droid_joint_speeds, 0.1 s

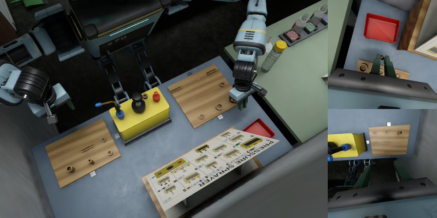R joints 152 77 -96 124 113 -108 41, 359 -364 361, -1 1 -100, 16 -99 -2, 64. L joints 135 46 -124 97 81 -55 59, 608 302 162, 37 3 -93, 8 -100 0, 12. Torso joints 396. Base. Camera 824 -215 1141, -35 20 -92, 49 87 0

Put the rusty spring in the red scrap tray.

[0.00, 0.00, 0.00, 0.00, 0.00, 0.00, -0.01, 0.42, -0.42, -0.30, 0.00, -1.01, 0.32, 0.39, -0.67, 0.92, 0.001, 0.000, 0.000, 0.00]
